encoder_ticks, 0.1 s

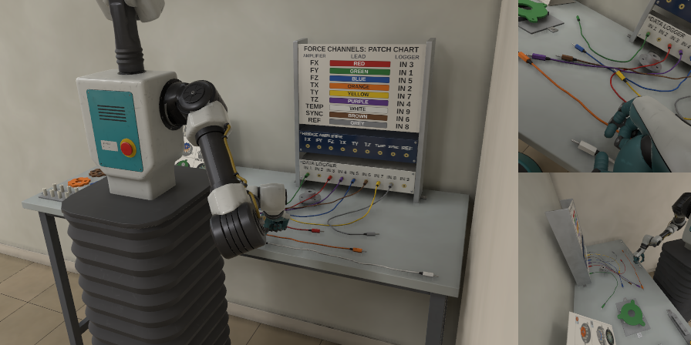R joints -49 33 137 22 -44 23, 216 -236 30, -2 26 -97, 99 10 0, 10, tips 18 29 106, 17 65 108, 7 44 74, -10 40 66, -21 39 60. Torso joints 439. Base. Camera -928 -781 736, 84 41 -36, 42 -91 -5
1486,2425,3609,2295,1550,2305,10,18,29,106,17,65,108,7,44,74,-10,40,66,-21,39,60,439,0,0,2048

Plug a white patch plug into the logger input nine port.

1488,2423,3605,2299,1550,2299,10,18,29,106,17,64,108,7,44,73,-10,40,66,-21,39,60,439,0,0,2048
